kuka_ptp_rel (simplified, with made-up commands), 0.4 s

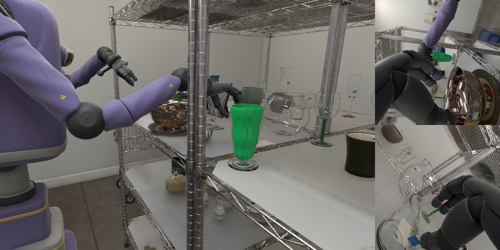R joints 35 15 -8 83 -2 -47 5, 674 -337 504, 51 -25 -82, 85 6 52, 43, tips 17 11 105, 26 70 107, 7 70 107. L joints 40 32 -37 120 -113 58 127, 455 59 574, 59 -33 -74, 18 94 -27, 54, tips 17 -5 106, 26 -75 107, 7 -75 107. Torso joints 466. Camera 166 -955 643, 47 85 -24, 88 -48 1

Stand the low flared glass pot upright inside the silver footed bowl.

R: PTP_REL {A1 -0.91, A2 0.08, A3 0.29, A4 -6.16, A5 -0.34, A6 7.04, A7 0.40}
R: GRIP(29.5)
R: SET_thumb({thumb_x 0.1, thumb_y 3.3, thumb_z 0.0})
R: SET_index({index_x 0.0, index_y -6.3, index_z 0.1})
R: SET_middle({middle_x 0.0, middle_y -6.3, middle_z 0.1})
L: GRIP(53.8)
